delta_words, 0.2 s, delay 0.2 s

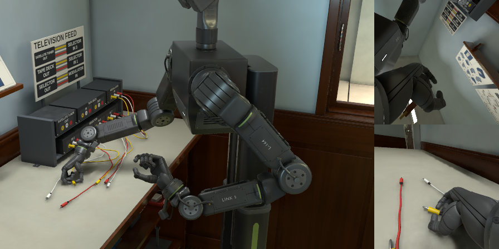R -401 894 1666, 22 84 -50, -92 0 -40, 5, tips 15 27 90, 15 52 92, 5 37 62, -8 34 56, -18 33 51. L -132 601 1251, -89 -41 -22, 2 43 -90, 11, tips 14 -23 91, 14 -56 92, 6 -37 63, -8 -34 56, -18 -33 50. Base. Camera 892, 1 36 93, 100 -3 0

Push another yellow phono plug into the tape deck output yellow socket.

R right 1 down 1 tipaway 0 close 5t500503500i501495500m500500500r500500499l500499500 L right 0 tipaway 0t500501500i500500500m500500500r500500499l501500499 B500500500
